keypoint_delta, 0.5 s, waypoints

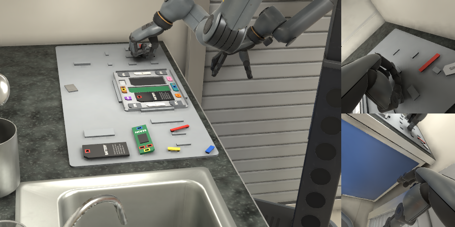R 244 779 1733, 0 100 0, -99 0 16, 96, tips 17 -13 122, 29 106 123, 6 107 125, -18 107 121. L -56 719 1685, 1 100 3, 100 -1 5, 0, tips 17 -37 107, 24 -49 108, 6 -44 68, -13 -41 61. Camera 1546, 2 48 88, 100 -5 0

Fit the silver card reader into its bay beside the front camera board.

R500500500t500500500i500500500m500500500r500500500 L501490505505499501496500501t500508501i502487501m500500504r500501504
